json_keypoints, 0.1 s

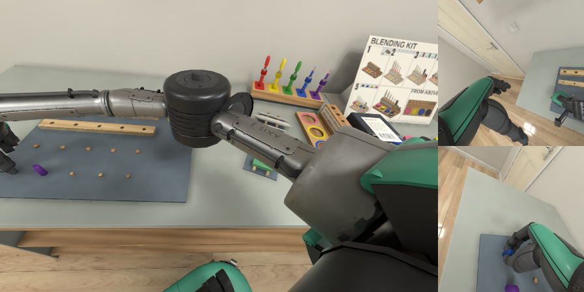R 580 215 833, -2 3 -100, 87 49 0, 6, tips 15 35 125, 24 55 126, 6 56 125, -10 40 61, -21 39 55. L 485 288 1289, 0 0 -100, -95 -30 0, 96, tips 15 12 123, 21 -106 124, 4 -106 125, -13 -107 122, -28 -104 102. Base. Head -32 39. Camera 163 -46 1213, 50 -42 -76, -52 -84 11
{"right": {"points": [582.7, 211.4, 952.6, 569.3, 209.1, 832.7, 591.6, 221.6, 832.6], "thumb": [15.2, 35.0, 124.7], "index": [24.0, 55.0, 125.6], "middle": [6.4, 56.2, 125.1], "ring": [-9.7, 39.8, 61.1], "little": [-21.2, 39.4, 55.0]}, "left": {"points": [484.6, 287.6, 1409.4, 429.4, 270.3, 1289.3, 540.0, 305.1, 1289.4], "thumb": [15.1, 12.0, 123.1], "index": [21.1, -105.7, 124.2], "middle": [4.0, -106.2, 125.3], "ring": [-12.5, -106.9, 121.5], "little": [-28.1, -104.4, 102.2]}, "base": [0.0, 0.0, 0.000], "head": [-0.566, 0.683]}

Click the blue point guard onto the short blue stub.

{"right": {"points": [582.8, 211.4, 952.7, 571.8, 210.4, 832.7, 589.3, 220.2, 832.7], "thumb": [15.3, 42.9, 122.4], "index": [23.2, 50.1, 124.7], "middle": [6.1, 53.0, 124.3], "ring": [-9.8, 40.0, 59.2], "little": [-21.2, 40.4, 52.7]}, "head": [-0.566, 0.681]}
